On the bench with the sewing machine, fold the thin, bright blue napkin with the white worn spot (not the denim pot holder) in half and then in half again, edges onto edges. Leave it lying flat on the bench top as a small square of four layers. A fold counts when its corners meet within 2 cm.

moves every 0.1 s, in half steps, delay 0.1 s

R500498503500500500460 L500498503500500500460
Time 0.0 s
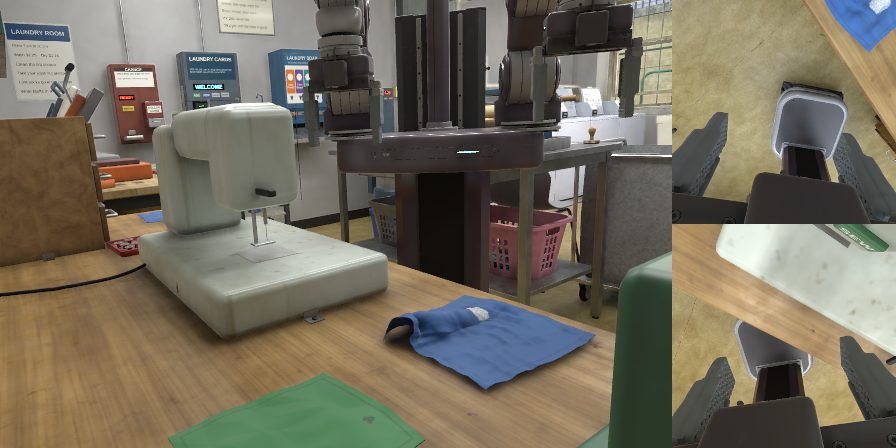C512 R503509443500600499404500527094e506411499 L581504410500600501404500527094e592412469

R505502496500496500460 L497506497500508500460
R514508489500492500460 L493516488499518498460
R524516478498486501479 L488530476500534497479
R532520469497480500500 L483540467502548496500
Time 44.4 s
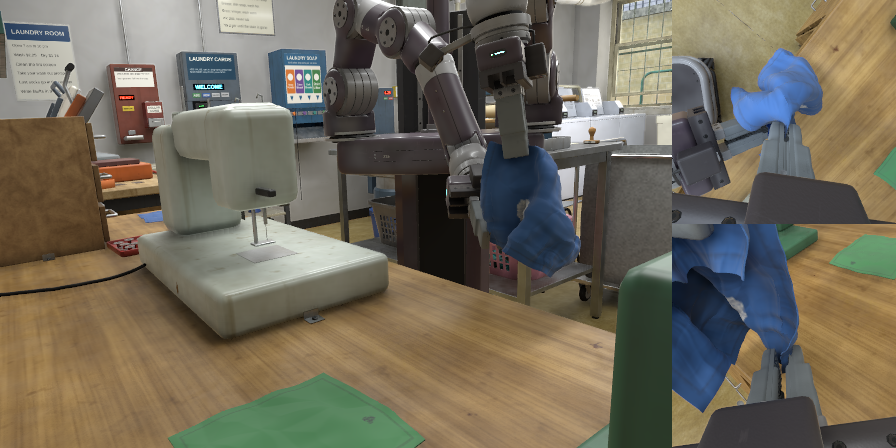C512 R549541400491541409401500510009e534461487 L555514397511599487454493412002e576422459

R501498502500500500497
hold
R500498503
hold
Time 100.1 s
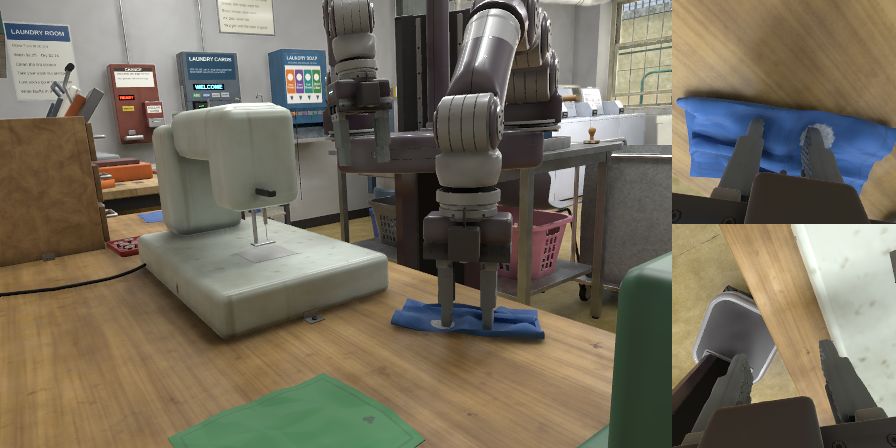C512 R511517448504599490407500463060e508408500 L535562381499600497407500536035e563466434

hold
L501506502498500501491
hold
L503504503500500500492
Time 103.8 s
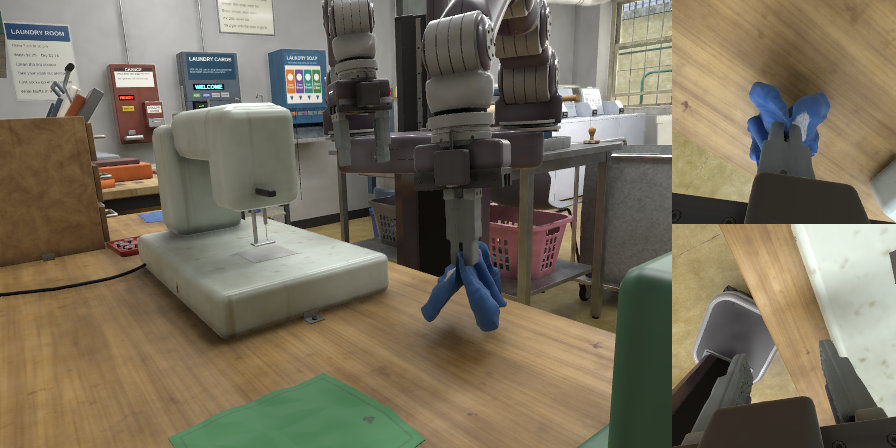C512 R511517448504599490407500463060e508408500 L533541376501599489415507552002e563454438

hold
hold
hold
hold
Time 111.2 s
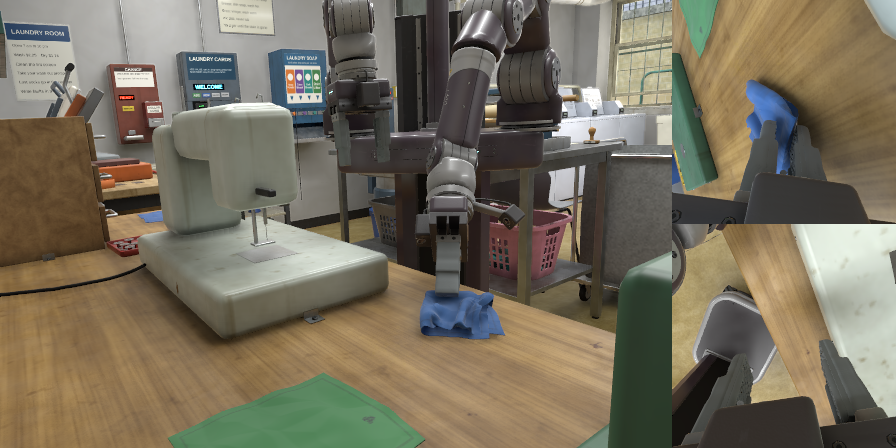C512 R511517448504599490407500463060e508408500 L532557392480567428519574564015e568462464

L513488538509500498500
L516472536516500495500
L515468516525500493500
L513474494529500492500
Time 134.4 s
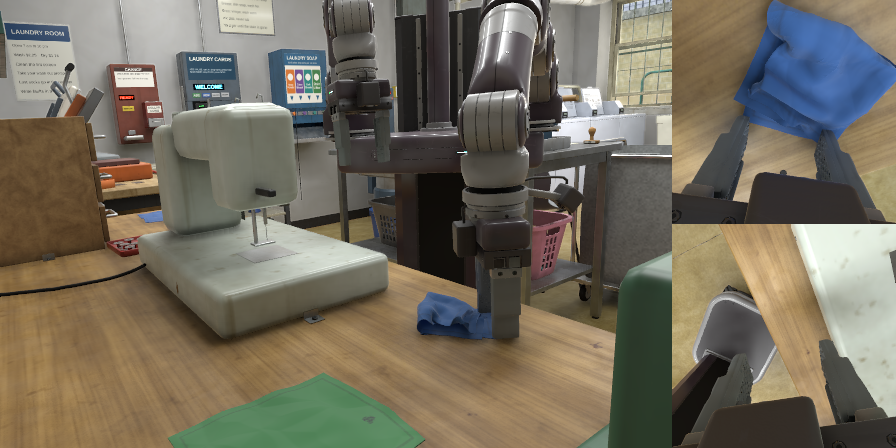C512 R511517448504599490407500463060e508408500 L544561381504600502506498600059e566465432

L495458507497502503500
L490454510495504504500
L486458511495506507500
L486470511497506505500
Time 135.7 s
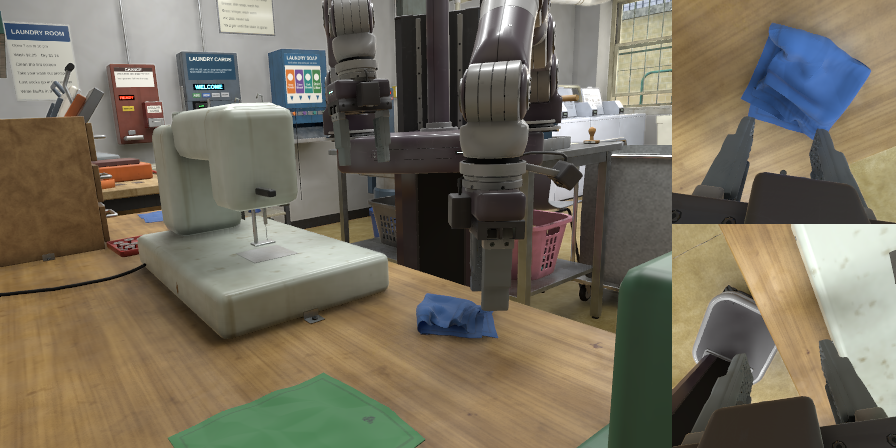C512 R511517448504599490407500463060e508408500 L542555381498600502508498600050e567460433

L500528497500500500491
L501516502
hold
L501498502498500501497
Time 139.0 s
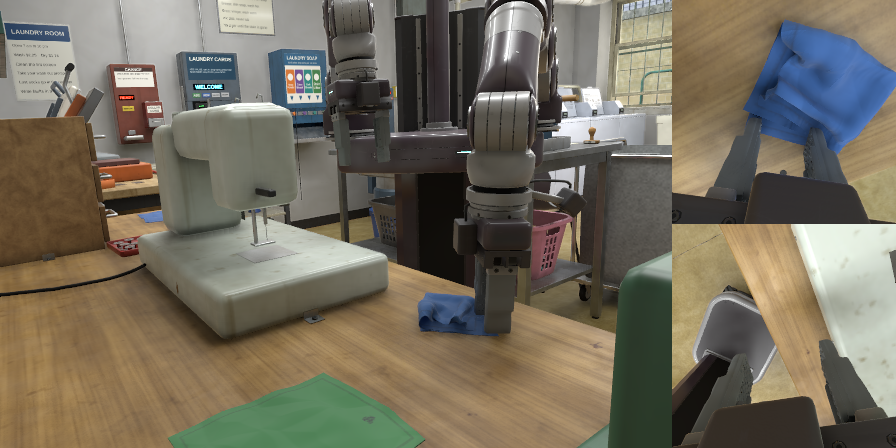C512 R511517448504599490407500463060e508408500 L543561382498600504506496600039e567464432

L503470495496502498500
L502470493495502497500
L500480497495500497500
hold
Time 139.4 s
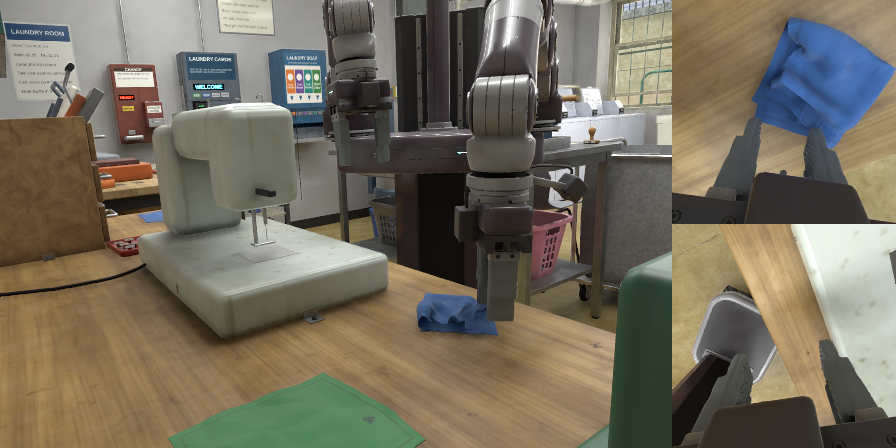C512 R511517448504599490407500463060e508408500 L543557381499600501507499600039e567460433

L501498502
hold
hold
hold
R506502498497504500496 L498496501500508500540
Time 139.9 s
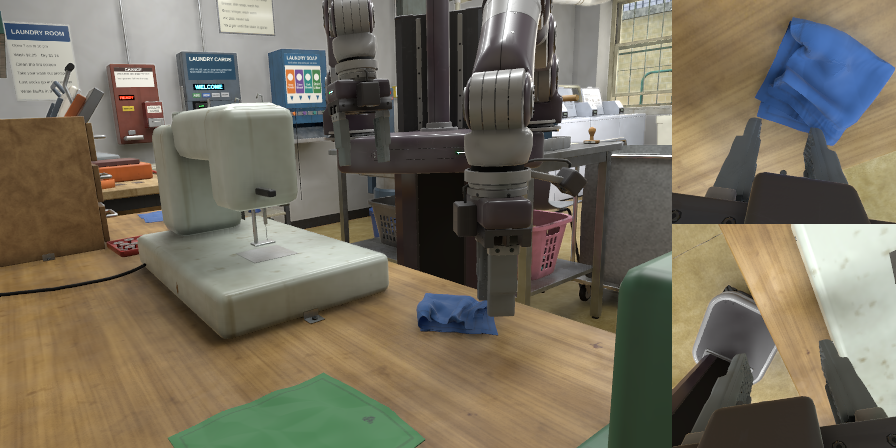C512 R511517448504599490407500463060e508408500 L543556381500600500507500600039e567459433

R509504492497508500500 L496494501500516500540
R515508487494510499496 L494494502500522500540
R519510485492512499500 L494492502500528500516
R523512481492516499496 L494490502500532500500
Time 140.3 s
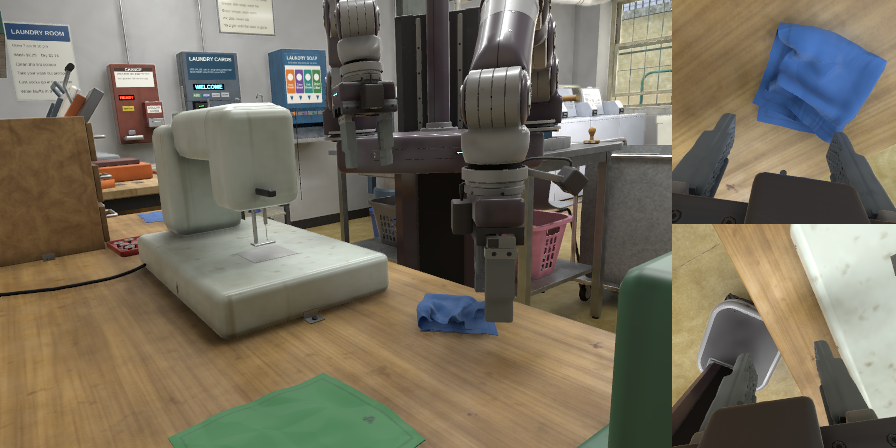C512 R513519446504599487405499468052e509409499 L542555381500600500519499598093e567459434

R527514476490520498500 L491488502500536500500
R527514473489520499496 L491490502500536500500
R527514476489520499500 L491490502500536500500
R527514476489520499496 L491490502498534501500
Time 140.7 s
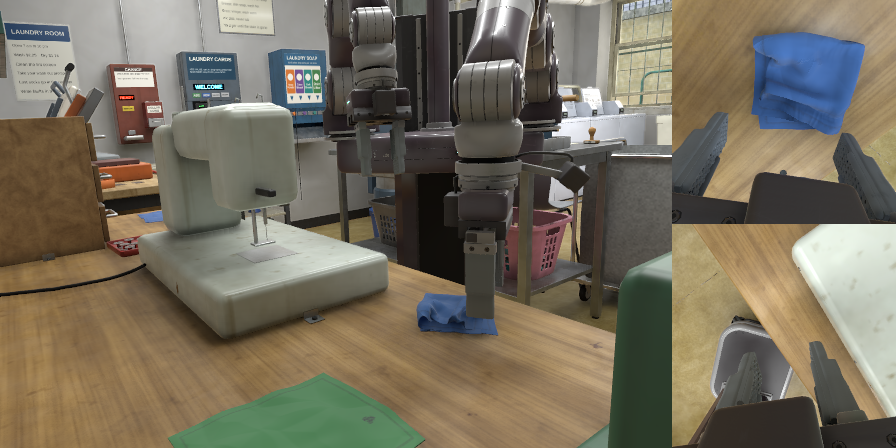C512 R518522440502598480402498482044e512410495 L541553381500600501544499590094e566459434

R525514474489522499500 L491490502498534501500
R527514473489520499496 L493492504500536500500
R527516473489520499500 L491494502500536500500
R527518470486520499496 L491496502500536500500
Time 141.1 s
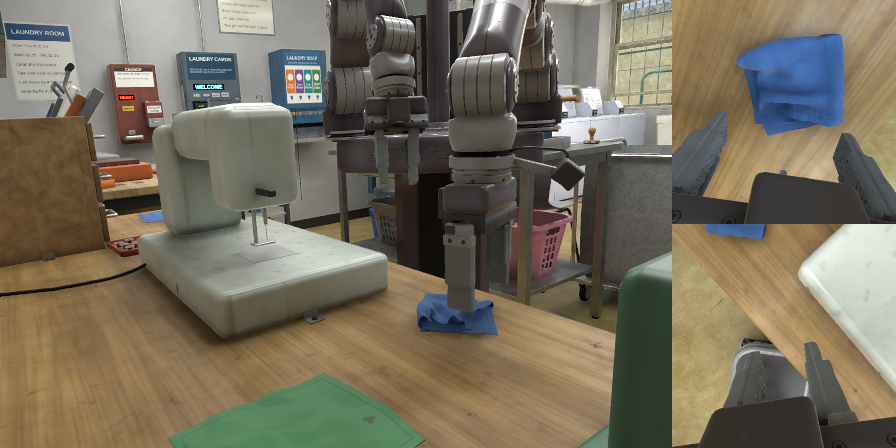C512 R524525434500596472400499497036e515413491 L539552381500600500566500576094e565459435

R527520467484518500500 L493498504499534498500
R529524463480514501496 L493500504497534500500
R528528462477512501500 L493502504498534501500
R527532460474508500496 L493502504500536500500
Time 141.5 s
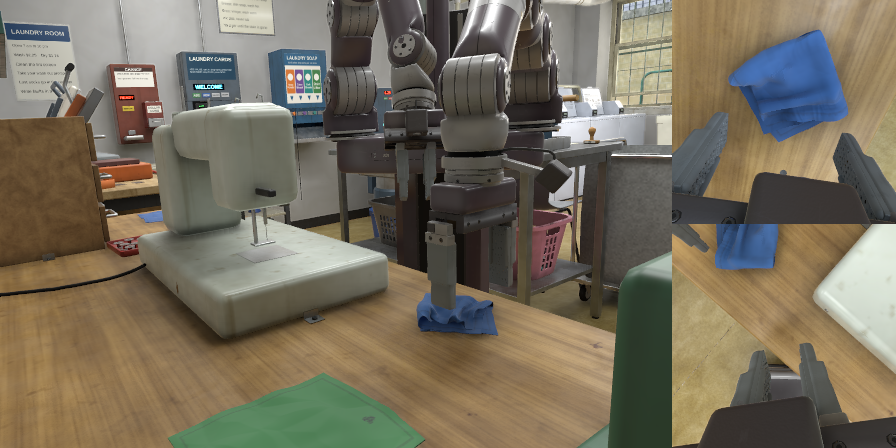C512 R530531427496592462400499508028e520419488 L537552381500600500583500556094e564459435

R524532457476504502500 L493502504499536498500
R523532458476502502496 L493502504497534500500
R523532458476502502500 L493502504498534501500
R523532458474502503496 L491502502498536501500
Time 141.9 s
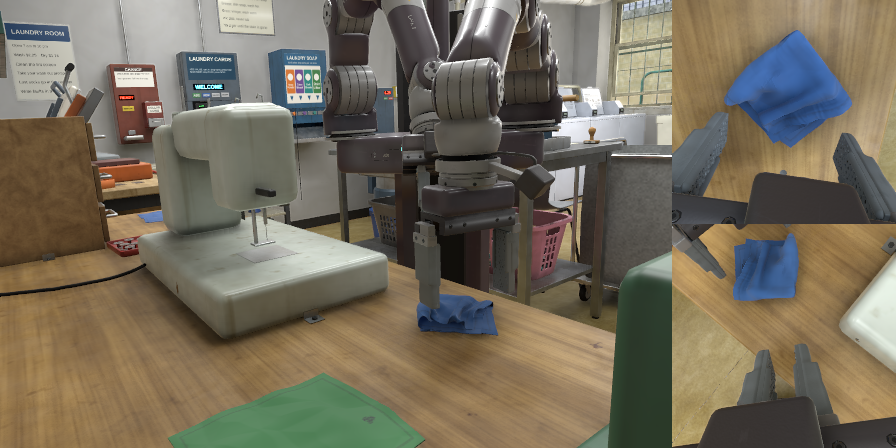C512 R536539418494585448401500512020e523433489 L535553381500600499594500533094e563460435

R523530458474502503500 L491502502499536498500
R521530459476502502496 L493504504499534498500
R521528462476502502500e515566493 L493504504499534498500e498506501
R517524468478500502497e515552487 L493502504498532501500e497504500
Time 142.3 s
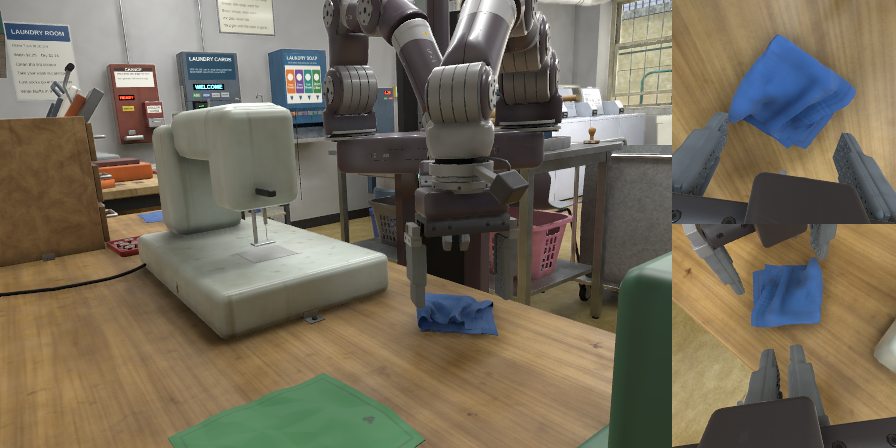C512 R540546409491575435401500513012e526449490 L534554382500600498600500508094e562461435

R515520475483500501500e513542487 L494502502498528501500e498502501
R512514480487500500500e511530488 L495502504500522500500
R507508486490500500500 L497500503500516500500
hold
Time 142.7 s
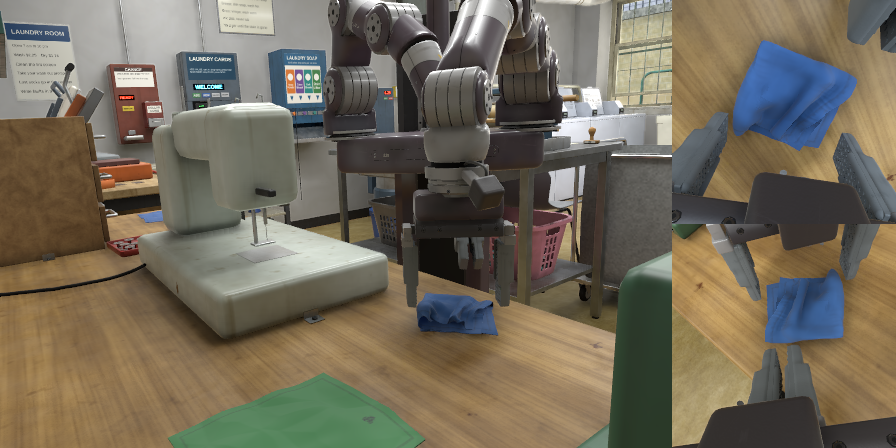C512 R544551404490568427401500513008e529458488 L532555382500600498599500488094e561462436

R500498500
R498498501500500500503
R498500501500500500503
R498500501500500500497
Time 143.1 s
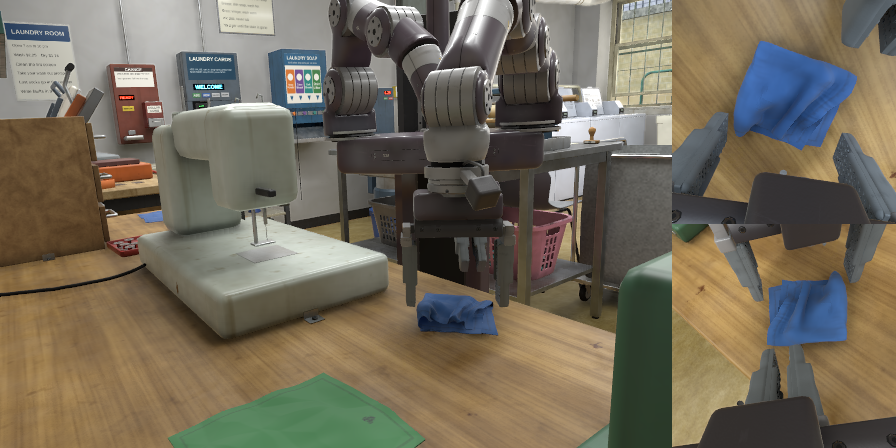C512 R544551403490567426401500513011e529460487 L532555382499600498599500486094e561462436

hold
L500498503
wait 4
R501498502
R500498500
hold
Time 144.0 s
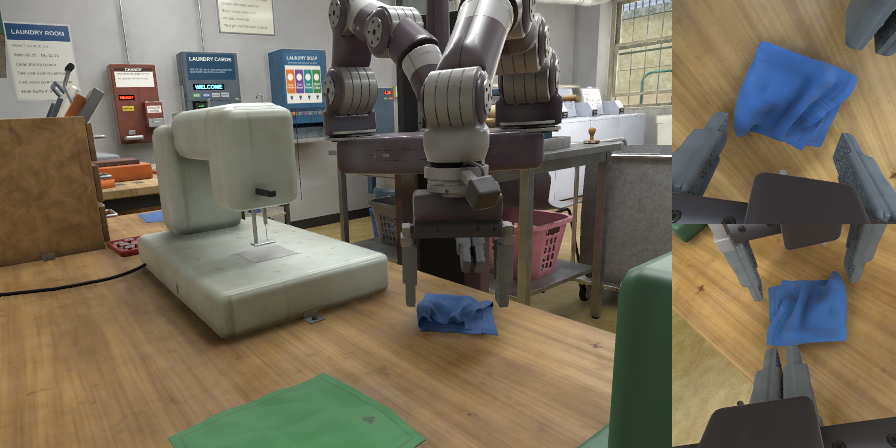C512 R544551403490567426401500513006e529460487 L532555382499600498599500487094e561462436

hold
hold
R484504500503504500514 L496504501498504501500
R467510498504508499500 L492512499498508504500
R458516496506510501500 L489518499498508504500
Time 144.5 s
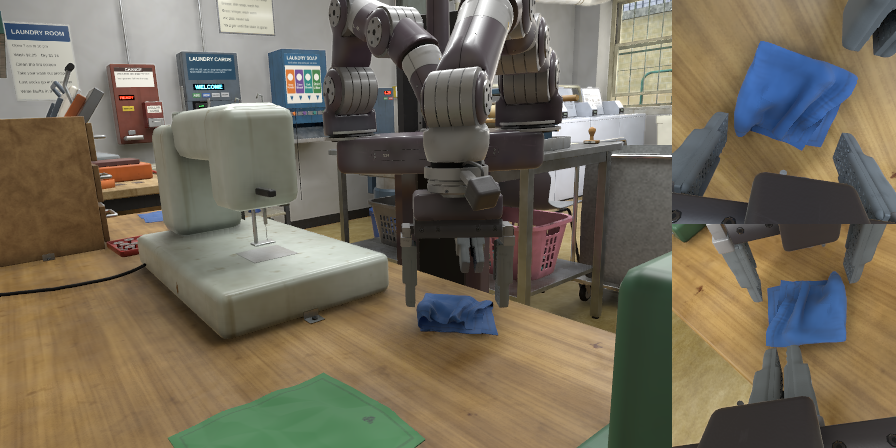C512 R543551403490567427401500514020e529460487 L532555382499600498599501486094e561462436

R458518496506510501500e488504479 L490518498498506504500
R468522495504506499500e494508479 L494516499
R481524495 L500514503
R492516499 L500508503
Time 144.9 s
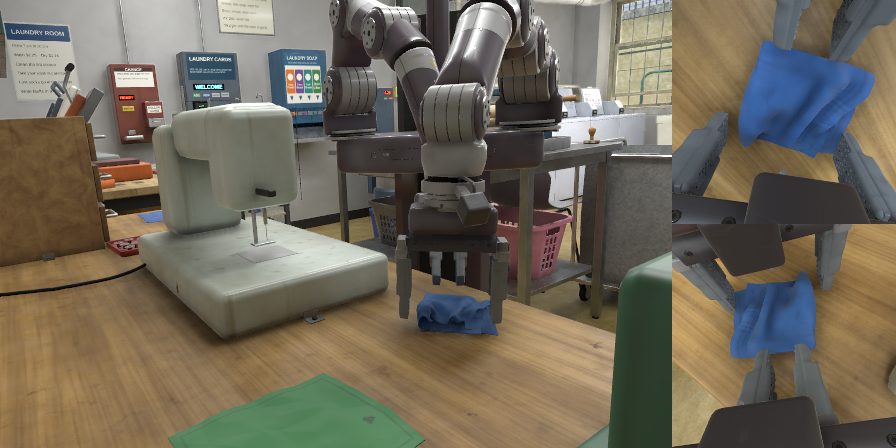C512 R534555402485570430402500520020e527461483 L530559381496600497598503481094e561465435

hold
hold
hold
hold
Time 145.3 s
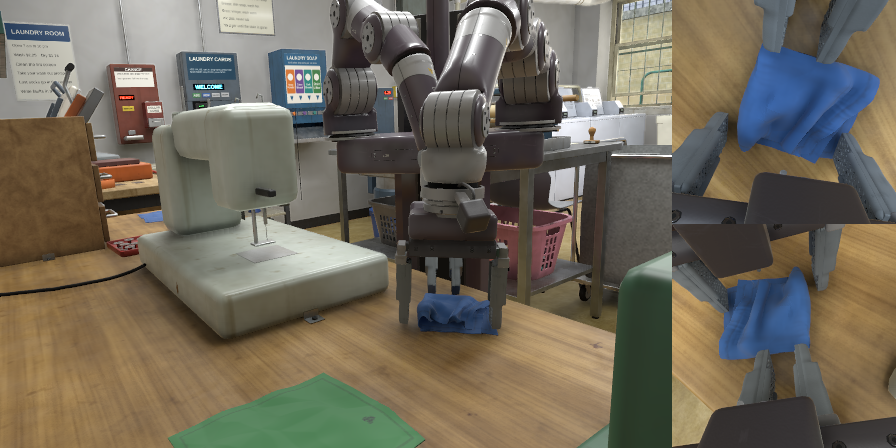C512 R533558401485570431402500521020e526463482 L530560381496600497598503481094e561466435

L501502502
L500506503
L500508503
L500506503
hold
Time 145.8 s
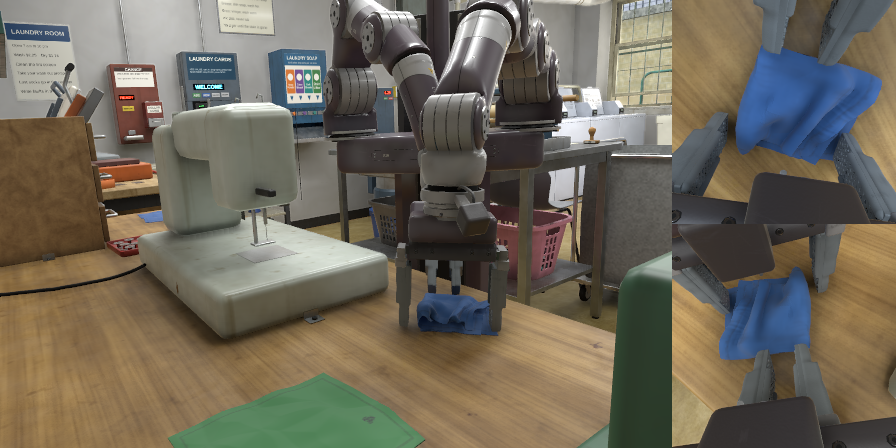C512 R533558401485570431402500521020e526463482 L530561381496600497598503481094e561467435

hold
R500500500 L500506503
R500502500
R498504501
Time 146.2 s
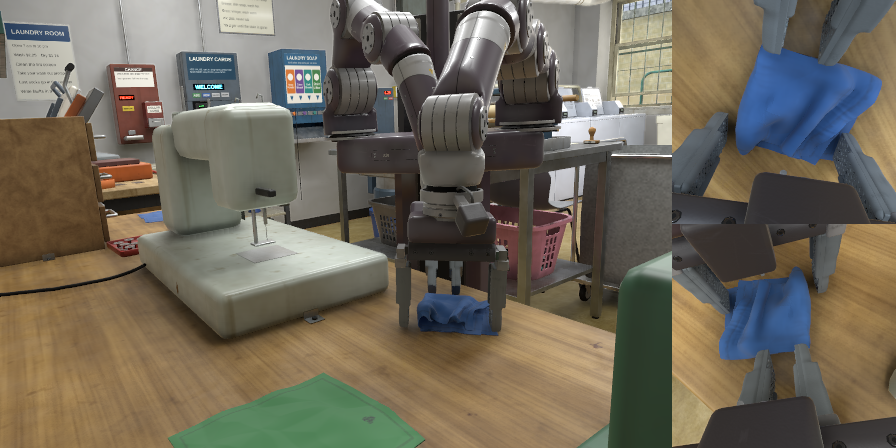C512 R533558401485570430402500521020e526463482 L530561381497600497598502481094e560467435

R498506501
R500506503
R501506502
R501504502
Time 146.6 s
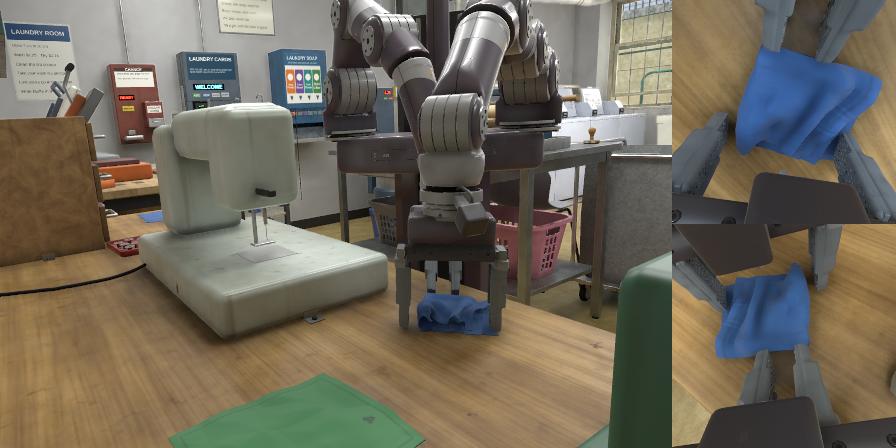C512 R533559401485570431402500521020e526464482 L530561381497600497598502481094e560467435

R500506500
R500498500 L501498502500500500500
hold
hold
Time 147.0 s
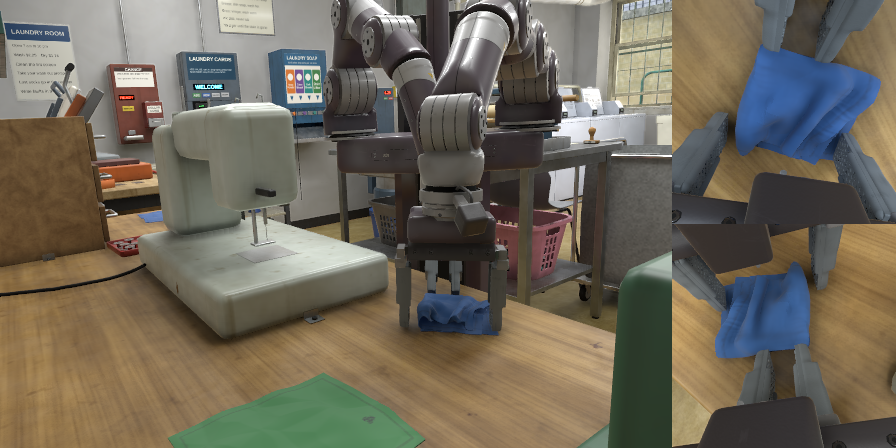C512 R533560401485570430402500521020e526465482 L530561381498600496598501481094e560467435

hold
hold
hold
L498500501
L498504501
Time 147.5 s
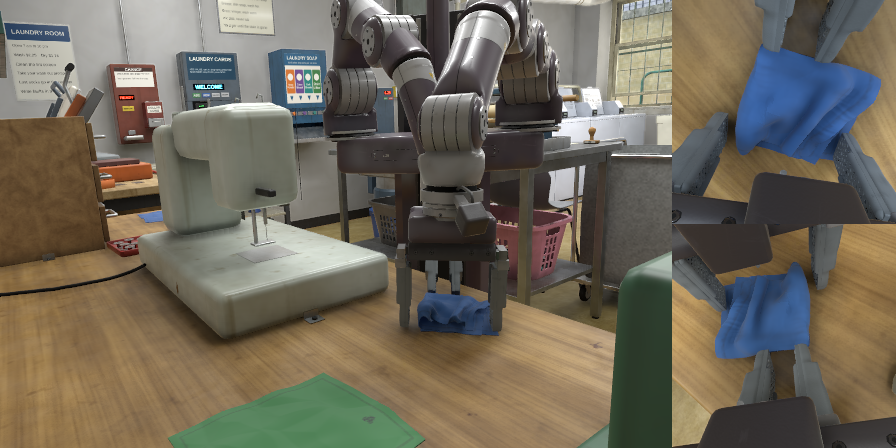C512 R533560401485570431402500521020e526464482 L530561381497600497598502481094e560467435

L498508501
L500508503
R500500500
hold
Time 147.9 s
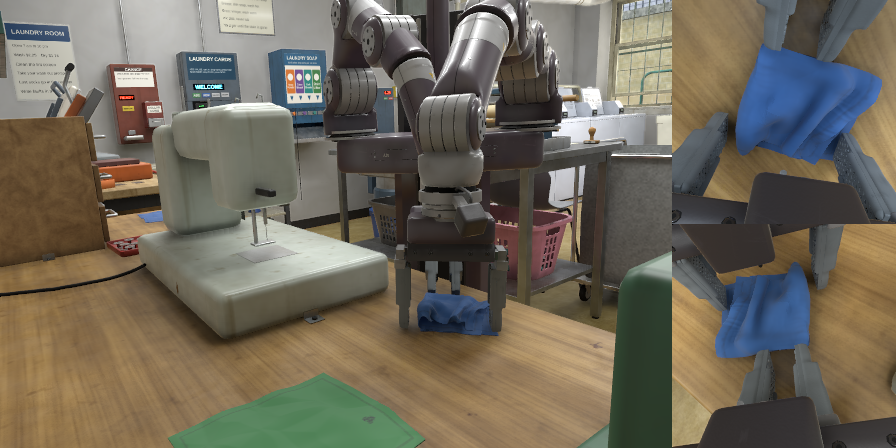C512 R533560401485570430402500521020e526464482 L530561381498600496598501481094e560468435

hold
R498494494
R496488485
R493490482503500500500 L500508503
R493494482
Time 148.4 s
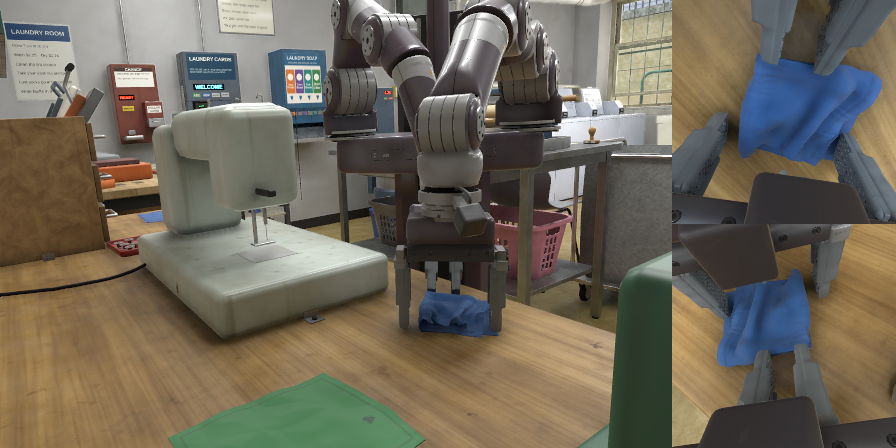C512 R533558399485570431402500520020e526464481 L530561381498600496598501481094e560468435

R495498481
R494500479
R495502481
R495504484
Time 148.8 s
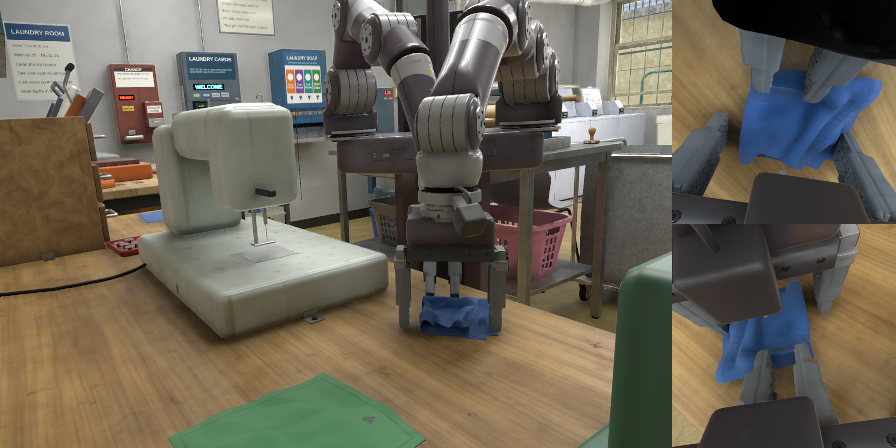C512 R531558395485571431402500520020e526464478 L530561381499600496598501481094e560468435

hold
R499502498
hold
hold
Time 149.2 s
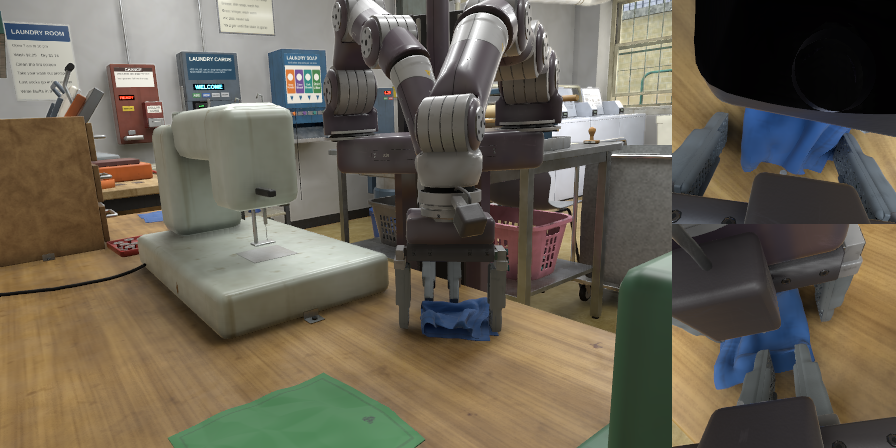C512 R531559393485571431402500520020e525465476 L530561381499600496598501481094e560468435

R506494513
R510490525497500500500
R512488531
R511484530
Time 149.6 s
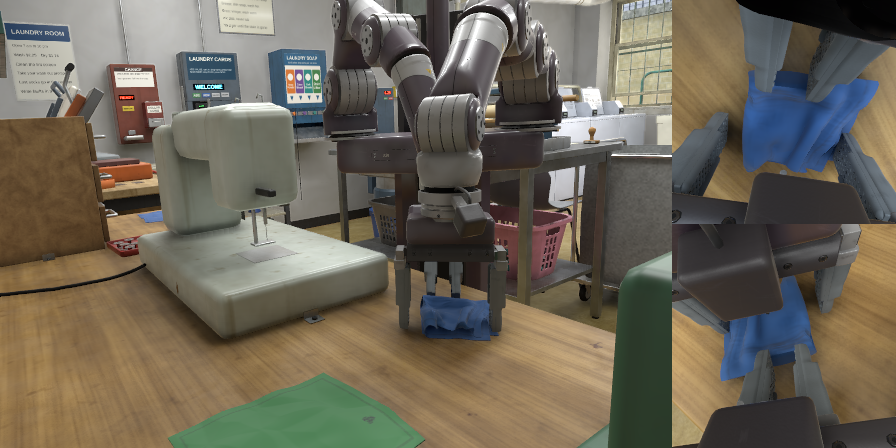C512 R532558396486570431402500520020e526465479 L530561381499600496598501481094e560468435

R512484527
R511484522
R506490513
R502496506
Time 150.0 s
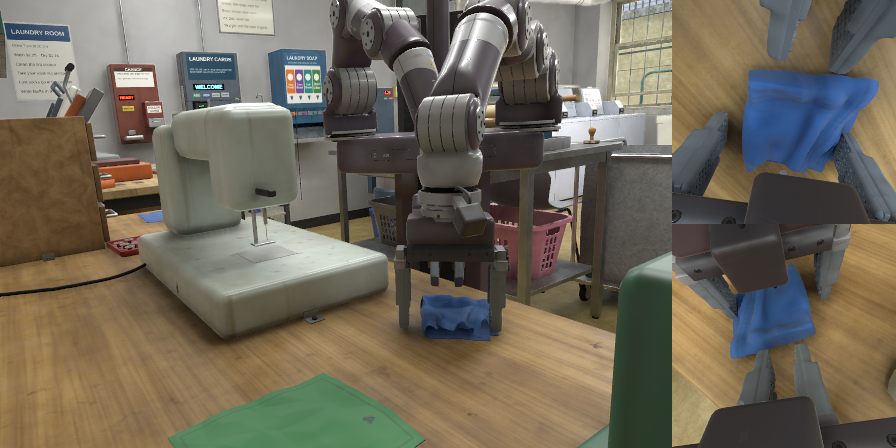C512 R534554401486570430402500520020e526461483 L530561381499600496598501481094e560468435

hold
hold
R507498486498502501496
R514496470497504500500
R520494458496504501496
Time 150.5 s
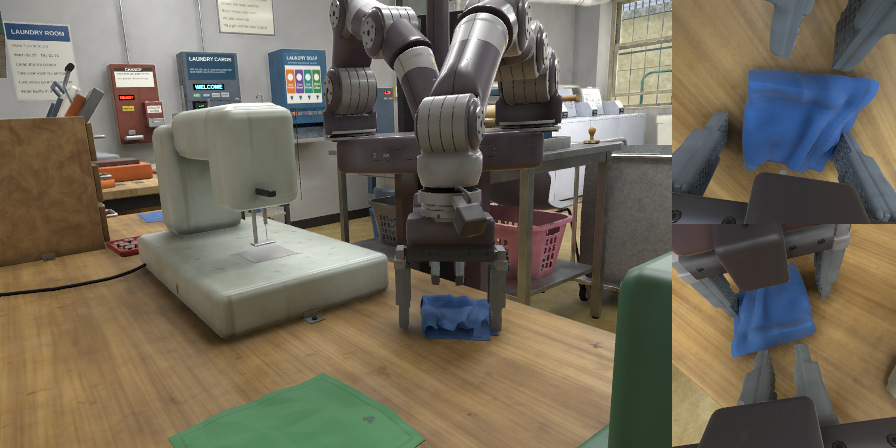C512 R535554401485570430402500521019e527461482 L530561381499600496598501481094e560468435

R520496455496504501496
R516502453498504501496
R510510458500502500497
R504518473500500500497
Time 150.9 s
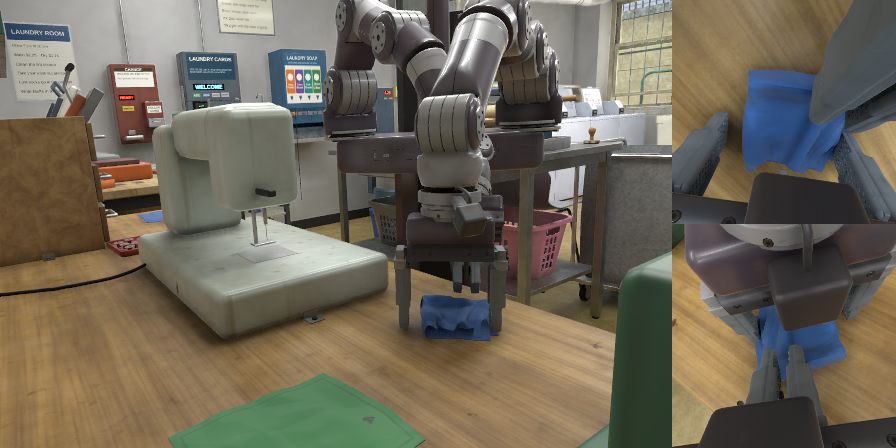C512 R539554391482569429403500524011e531464476 L530561381499600496598501481094e560468435

R501522492
R500514500499500498497
hold
hold
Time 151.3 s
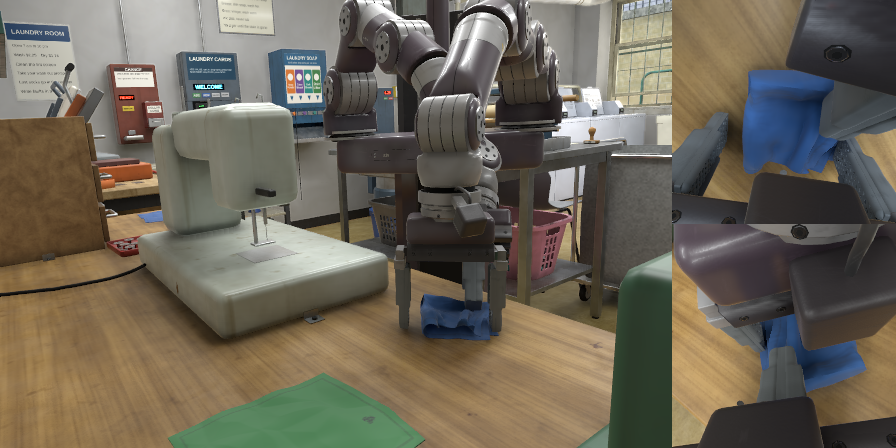C512 R540558388482569430403500524000e532469473 L530561381499600496598501481094e560468435

hold
R500500500
R500502500
hold
R500502503
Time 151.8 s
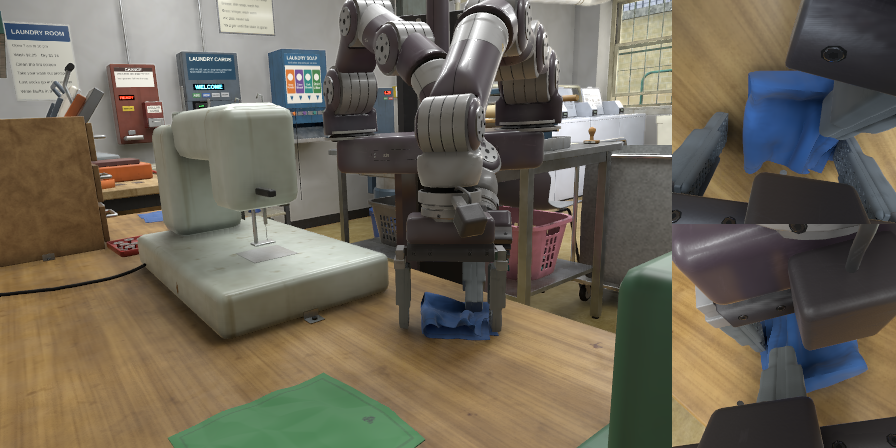C512 R540559387482569429403500524000e531469473 L530561381499600496598501481094e560468435

R500502503
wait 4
R498502501
hold
hold
hold
R502502506
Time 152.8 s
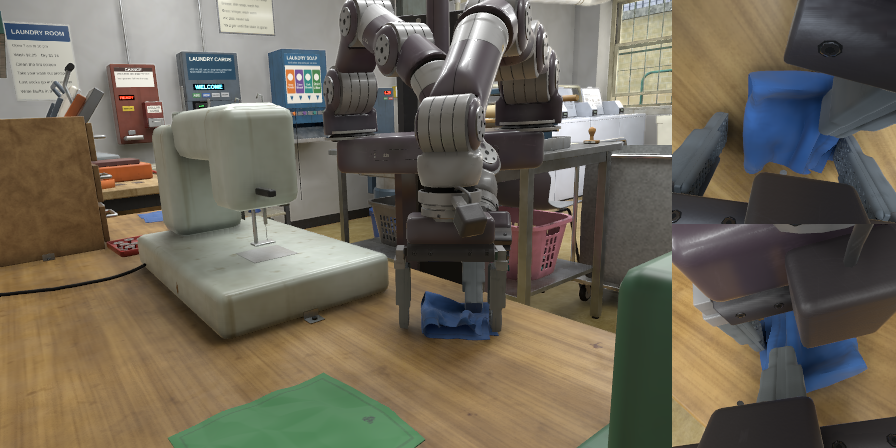C512 R540559387482568429403500524000e531470473 L530561381498600496598501481094e560468435

R503500510
R504500512
R504502512
R504502512
